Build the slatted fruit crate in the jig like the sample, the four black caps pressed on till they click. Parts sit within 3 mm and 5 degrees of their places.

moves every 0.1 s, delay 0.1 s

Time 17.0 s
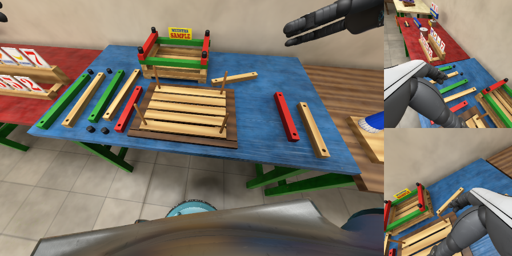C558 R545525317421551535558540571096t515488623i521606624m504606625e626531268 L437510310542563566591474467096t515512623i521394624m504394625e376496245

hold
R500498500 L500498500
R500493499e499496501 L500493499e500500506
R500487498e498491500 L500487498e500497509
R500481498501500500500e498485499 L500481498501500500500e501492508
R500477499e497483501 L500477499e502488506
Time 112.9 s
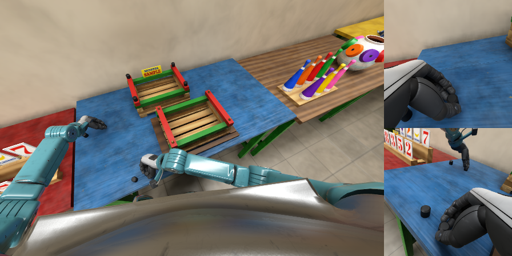C558 R448645283466588467429500571017t515529624i521562626m504562625e553604266 L376645348533588534571500429017t515472625i521440626m504440625e389589243

R500498500t500506498 L500498500
R501487501500502500500t500505499 L500488500499501501500t500494499i499505499
R502473502500505500500m500497499 L502475500499502501500
R506462506500510500500e501500499 L509463501500504500500
R510455512500514499500 L517458502500506500500t501493499i500506498
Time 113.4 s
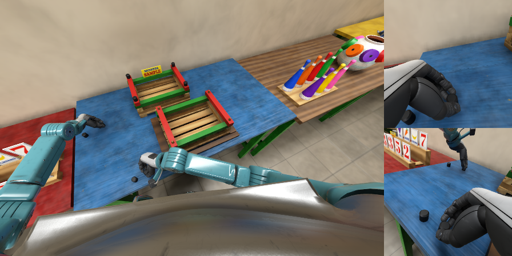C558 R449637284465588468433500574016t515531624i521562625m504562626e553605265 L377638348533589532569500428016t514471625i521440626m504439625e386587242

R517455519500515499500 L527459503500507500500e489489499
R522458523500515500500t500506499i499497499 L535463504500507500500t502492498
R526463528500516499500t500507498i499496499m500497499 L540468505499507500500t502491498i499507498m500502500
R529467530500516499500 L544473505499508500500
R532471531501516499500t500508498m500496499 L546478505500508500500t502491497i499508497
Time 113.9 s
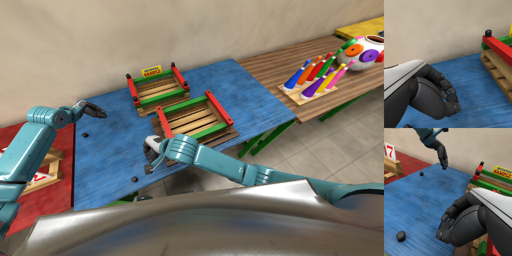C558 R460615296458588480457501590015t515532624i521562625m504562626e555604267 L394618349536589527560500420016t515470625i522440626m504439625e384584244

R535474531501516499500i500495499 L548481505500507500500
R537478530500516499500e516493517 L549484505500507500500t502491498
R538480530500516499500e525487527 L550486505500507500500
R540482531500515499500e529485526 L551488506499508500500
R542484529500515500500e526488516 L551490506499507500500
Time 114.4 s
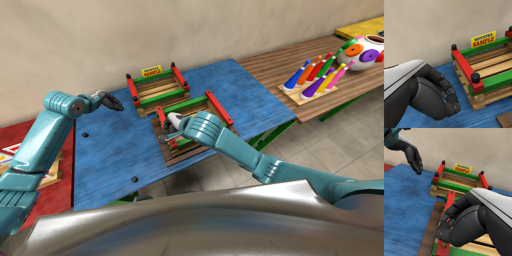C558 R480602313455589493486500599015t515531624i521562625m504561626e566599276 L420609351539589522548501412015t515471625i521441626m504440625e391587253

R543487527500516499500e523492507 L551492505500505500500
R544489526500516499500e521494503 L551494504500503500500
R546492525500516499500e523495499 L551496505
R548495523500515499500e525495496 L549500505
R549497521500513499500e529494493 L539505503
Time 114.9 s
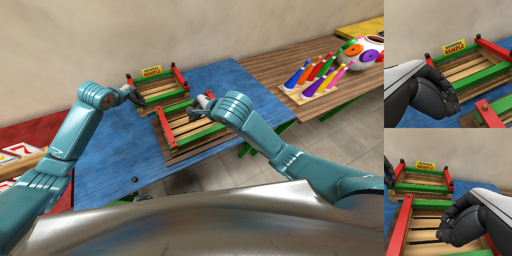C558 R504596327456589506515500599015t515531624i521562625m504561626e579596277 L448606353540590519542500409015t515471625i521441626m504440625e405591264

R549499518500510499500e533493490 L527508502
R550503515 L513507501
R550507513 L504503500
R549515510
R545521506
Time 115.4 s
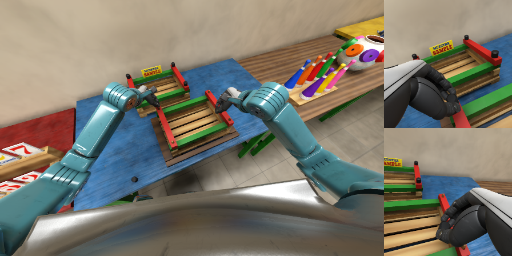C558 R531598336457590511526500597015t515531624i521562625m504561626e599590267 L458608354540590519542500409015t515471625i521441626m504440625e410592265

R532526502500501500500
R517526500
R506517500
hold
hold
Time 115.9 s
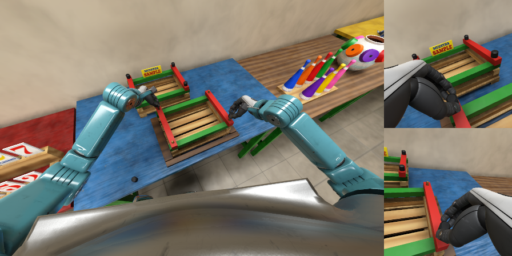C558 R543608336457590511526500596015t515531624i521562625m504561626e606589257 L458608354540590519542500409015t515471625i521441626m504440625e410592265

R500500500
hold
R499503500500500499500m501495498 L500504500
R499506499500500498500 L500507500500500501500
R500508499 L500508500
R500508500 L500508500
